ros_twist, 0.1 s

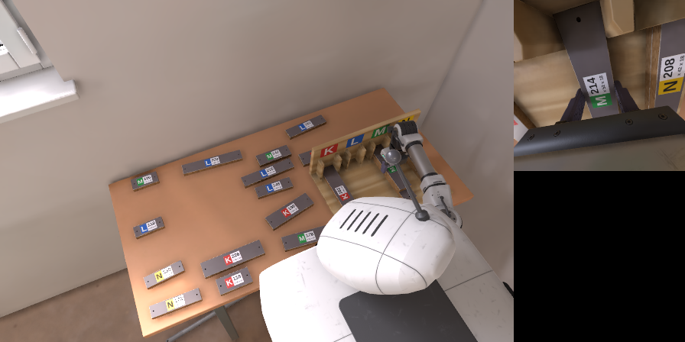R 595 -479 44, -2 0 -100, 1 -100 0, 51. Base. Camera 10 256 1322, 51 -16 -84, -37 -93 -5

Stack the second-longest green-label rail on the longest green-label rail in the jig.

twist: {linear: {x: 0.000, y: 0.000, z: 0.000}, angular: {x: 0.00, y: 0.00, z: 0.00}}
gripper: {position: 0.066}
cmd_vel: {linear: {x: 0.000, y: 0.000}, angular: {z: 0.00}}
